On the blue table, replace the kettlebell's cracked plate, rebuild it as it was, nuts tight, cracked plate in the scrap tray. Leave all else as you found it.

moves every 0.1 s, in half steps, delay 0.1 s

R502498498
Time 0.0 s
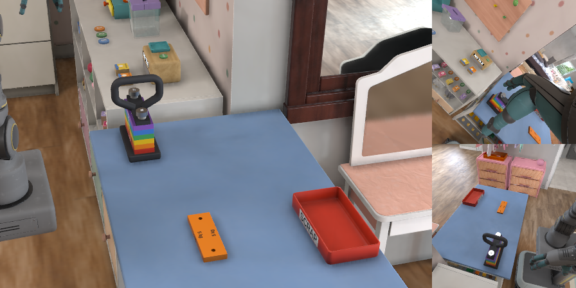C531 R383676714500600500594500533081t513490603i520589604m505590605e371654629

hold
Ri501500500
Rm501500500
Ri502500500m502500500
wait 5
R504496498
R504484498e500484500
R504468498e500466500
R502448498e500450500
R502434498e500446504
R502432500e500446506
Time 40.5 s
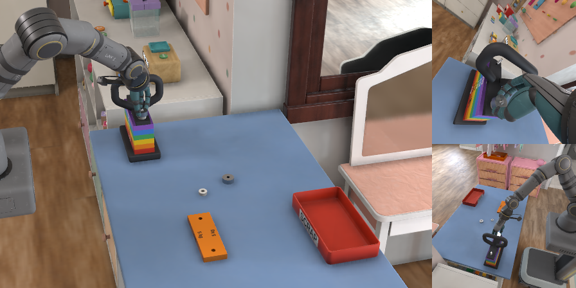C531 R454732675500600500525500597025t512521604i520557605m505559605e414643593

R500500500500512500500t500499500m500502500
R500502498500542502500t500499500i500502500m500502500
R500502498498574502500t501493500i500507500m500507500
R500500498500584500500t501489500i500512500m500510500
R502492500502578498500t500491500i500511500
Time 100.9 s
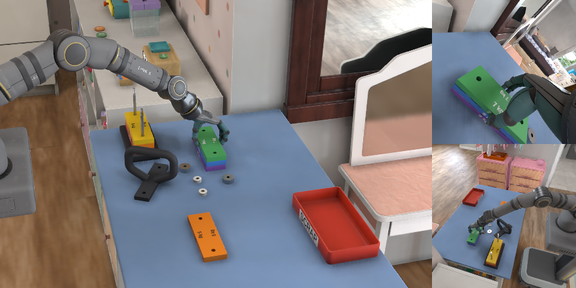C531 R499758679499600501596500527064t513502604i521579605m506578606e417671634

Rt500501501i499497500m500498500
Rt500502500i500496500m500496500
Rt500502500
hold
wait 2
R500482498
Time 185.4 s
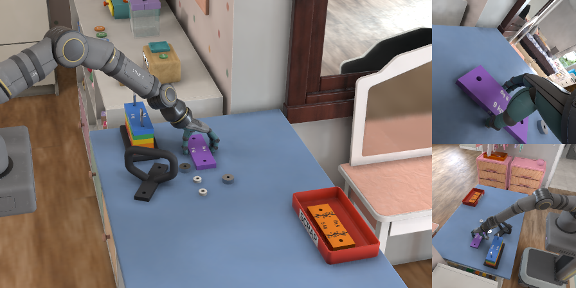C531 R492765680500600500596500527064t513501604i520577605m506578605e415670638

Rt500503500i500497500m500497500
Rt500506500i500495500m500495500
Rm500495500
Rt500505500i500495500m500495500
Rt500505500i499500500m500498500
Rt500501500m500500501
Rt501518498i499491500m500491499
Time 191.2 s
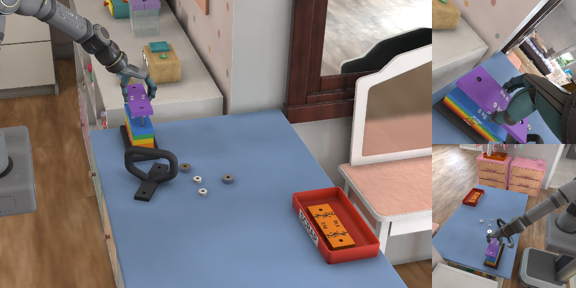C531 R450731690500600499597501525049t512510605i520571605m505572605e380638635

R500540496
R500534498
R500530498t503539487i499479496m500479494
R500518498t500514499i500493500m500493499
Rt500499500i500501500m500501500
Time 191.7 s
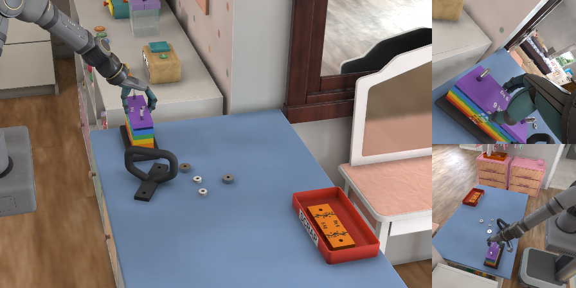C531 R449740690500600499597501525049t512510605i520571605m505572605e381642641

Rt500499500i500502500
Rt500499500i500502500m499502500
Rt500499500i500502500m500502500
Rt500496499i500505500m500505500
Rt501490499i500510500m500510500
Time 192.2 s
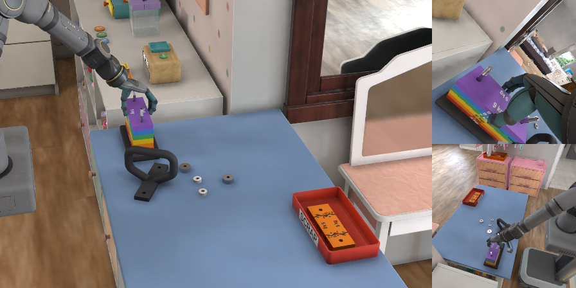C531 R449741690500600499597500525056t512506605i520575605m505575606e380643641

Rt501493500i500507500m500507500
Rt500497500i500502500m500502500
Ri500497500m500498500
Rt500502500i500496500m500496500
Ri500497500
hold
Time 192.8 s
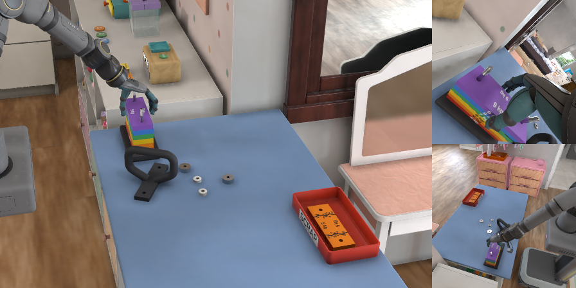C531 R449741690500600499597500525067t513500604i520579606m505579606e380643641

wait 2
R502478498
R502456494500496502500
R505444484500490504500
R509446467500482506500t500504501i500498500m500498500
R516464451499470508500t500509501i500493500m500492500
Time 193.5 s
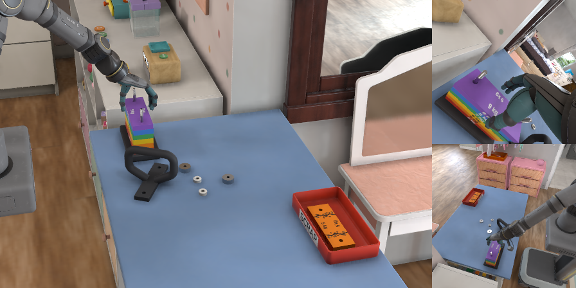C531 R449736690499600499596501527065t513500604i520578606m505578606e381640638

R519480436497460508500t500511500i500489500m500489500
R522492426495454510500t500504500i500499500m500498500
R522496424495452510500t501520497i499491499m500491498
R524496422495452510500t500500499i500497500m500497500
R524496422495450508500t500500499i500496500m500497500
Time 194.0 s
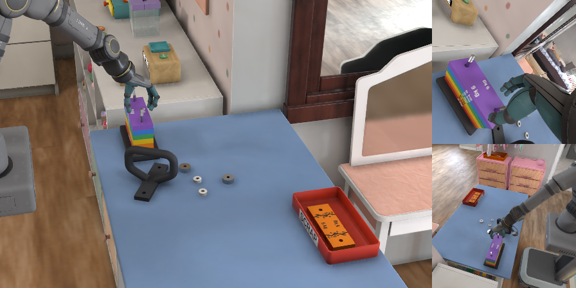C531 R452732678493600496586508551045t513512605i520570606m505570605e390633622

R524496420493450509500t500494500
R524496422493450509500
R524496422493450509500t500499501
R524496422493450509500
R522496422491450507500
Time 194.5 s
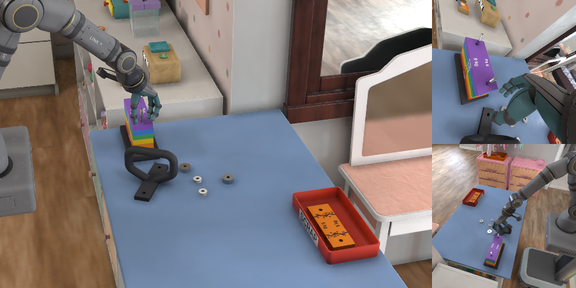C531 R457731662490599488563516576042t513512604i520566606m505567605e401634604

R522496422491452507500
R520498424490454505500
R518502430490456505500
R514512445492466503500
R511524463494476502500
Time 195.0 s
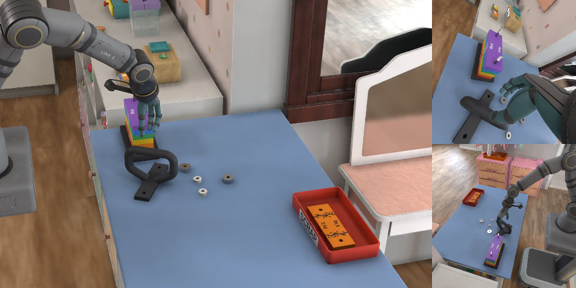C531 R461731646492597478534523591042t513512605i520566606m505567605e406637591

R506524479
hold
hold
hold
hold
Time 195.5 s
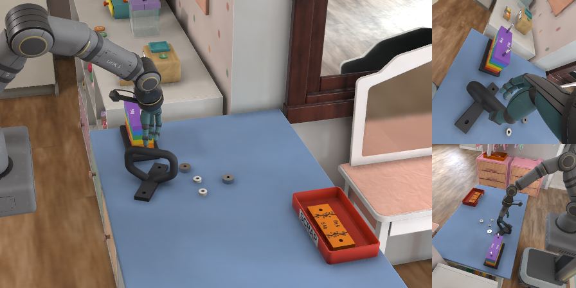C531 R462734641493597475524526594042t513512605i520566606m505567605e409640588

hold
hold
R500502500
hold
hold
R502500500
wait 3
R500516500t500505500i500495500m500495500
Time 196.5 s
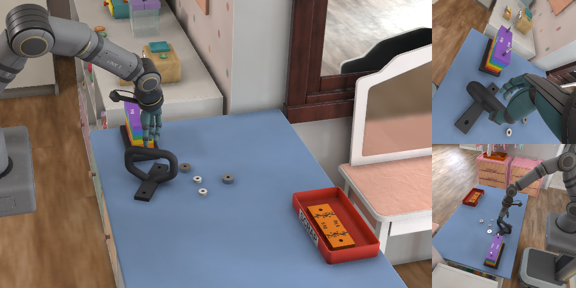C531 R462735641493597475524526594042t513512605i520566606m505567605e409640589

R500534502t500505499i500497499m500498499
R500552502t500502500i500498500m500498500
R500556500t500502500i500498500m500499500
R500542500t500507499i500496500m500496500
R500524498t500501500i500499500m500499500
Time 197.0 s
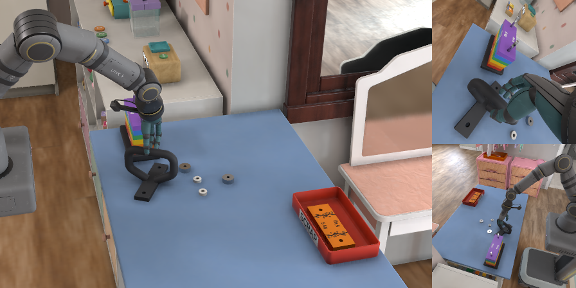C531 R462742642493597475524526594034t513516605i520562605m505563605e413643589

Rm500499500
Ri500501500
Rt500499500
Rt500505500i500495500m500495500
hold
Rt500505500i500495500m500495500
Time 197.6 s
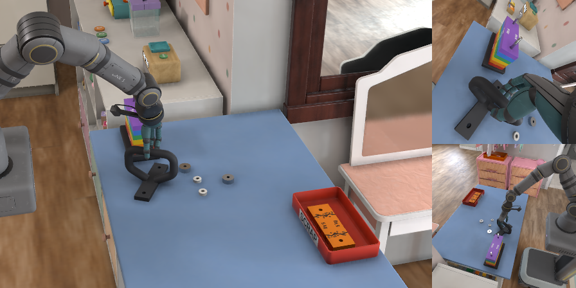C531 R462744642493597475524526594028t513519605i520559605m505560605e414644589

Rt500504500i500495500m500495500
Rt500504500i500495500m500495500
Rt500504500i500499500m501500500
Rt500504500m500501500
Rt500505499i499496499m500497499
Rt501509497i499492498m499493498
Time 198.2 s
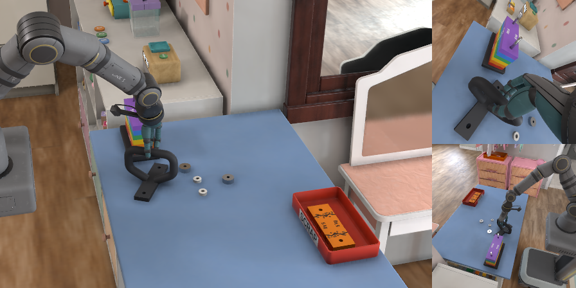C531 R462744642493597475524526594018t513525605i520555606m506556606e414644589

Rt501514495i499490497m499491497
hold
Rt501514495
Ri498491498
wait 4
R502496500
hold
hold
hold
R500484500e495498492
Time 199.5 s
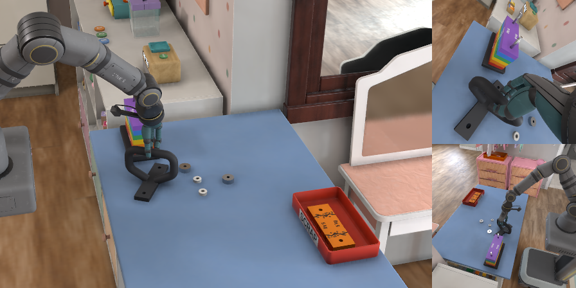C531 R462745642493597475524526594015t513526604i520553606m505554605e414644589

R500470500
R500440500
R500414500
R500380500
R500364502500498500500
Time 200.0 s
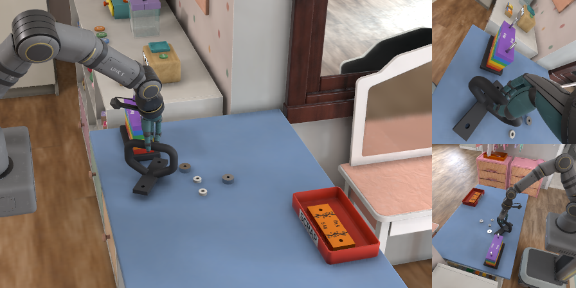C531 R462738642493597475524526594015t513526604i520553606m505554605e411642588

R497354508500496500500
R494358523500492500500
R486374551500484500500t500513496i499491497
R478398580500476502500
R471428609500468502500
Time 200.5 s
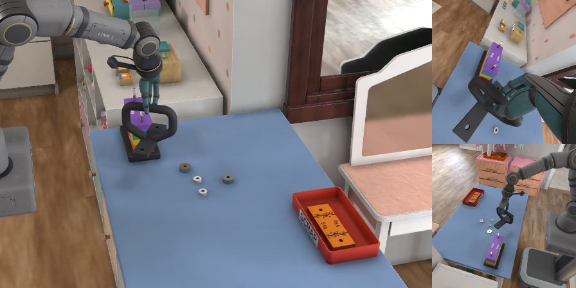C531 R462711645495597475520526594015t513526604i520553606m505554605e400634590

R466454623500464502500
R463472631500460500500
R463478633502460500500
R463480633502460500500
R464484627502462500500
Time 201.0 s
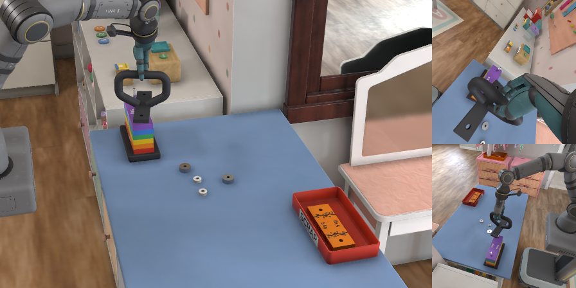C531 R455701669501596474496526596015t512526604i520553606m505554605e407637599

R468496605500468500500
R476508576500476500500
R487516543
R493516519502494500500
R498512506
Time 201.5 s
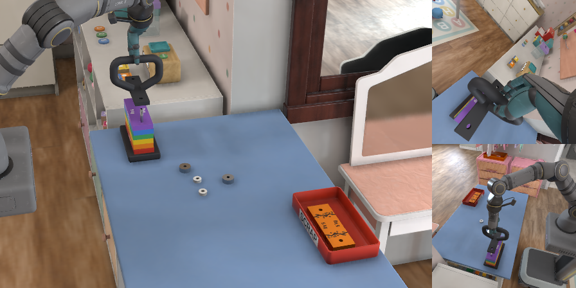C531 R450701689506596474476526593015t512526604i520553606m505554605e413645612

R498510500
R500506498
hold
R500498498
R500496498
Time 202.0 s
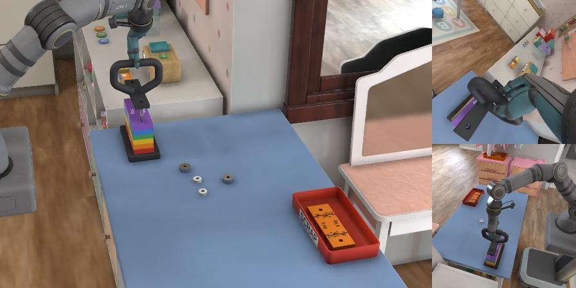C531 R450705690506597475475526593015t512526604i520553606m505554605e414646613

hold
hold
hold
hold
hold
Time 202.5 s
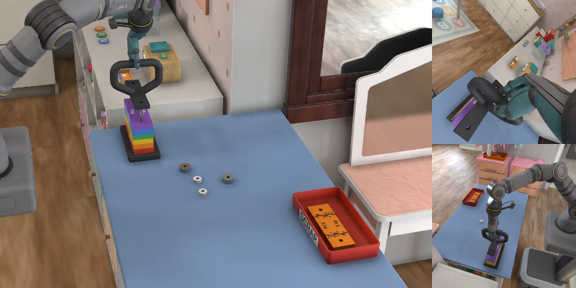C531 R450705690506597475475526593015t512526604i520553606m505554605e414646613

R498494496
hold
hold
hold
hold
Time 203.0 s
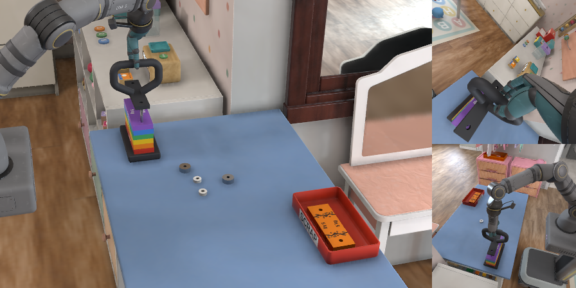C531 R449705690506597475475526593015t512526604i520553606m505554605e414646612

R500496498
R500498498502502498500
R500500498502504498500
R500500498502506498500
R500502498t502513496i499491497
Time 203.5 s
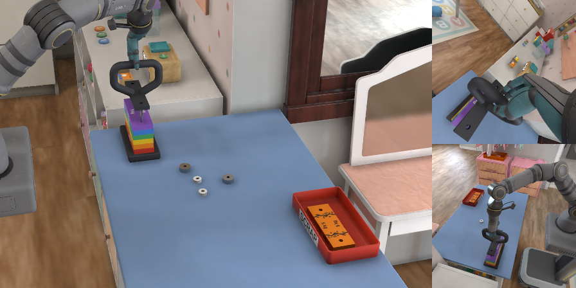C531 R449705690506597476476525594015t512526604i520553606m505554605e414646612

R500504498
R500506498
R500506498
R500504498
hold
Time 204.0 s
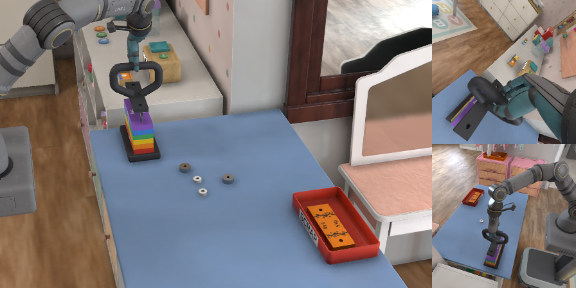C531 R449707690506597476478525594015t512526604i520552605m505553605e414645612

hold
hold
hold
R500486496
R500478496
R500476498
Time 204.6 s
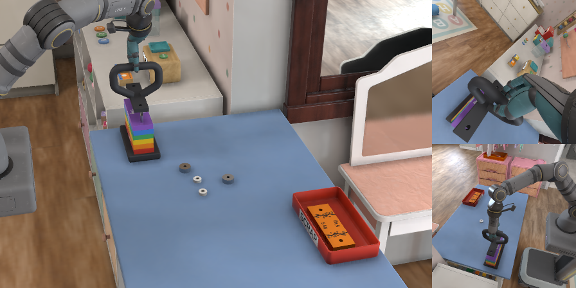C531 R449707690506597475478525594014t512526604i520552605m505553605e414645612

R500480498
hold
hold
hold
R500496500502498498500
